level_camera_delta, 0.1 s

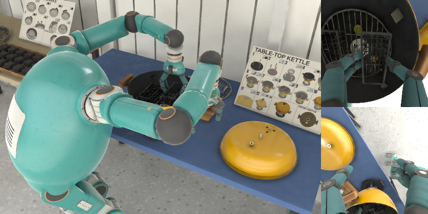R 150 733 962, -1 100 0, -85 -1 -53, 101, tips 0 -60 145, 12 58 147, -12 58 147. L 54 781 1247, 1 100 -1, 88 -1 -48, 51, tips 0 34 146, 12 -34 147, -12 -34 147. Base. Camera 987, 0 57 82, 100 1 0

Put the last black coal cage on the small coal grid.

R500500500500500500501t500500500i500501500m500501500 L498519498501500500485t500489498i500509499m500509499 B500500500
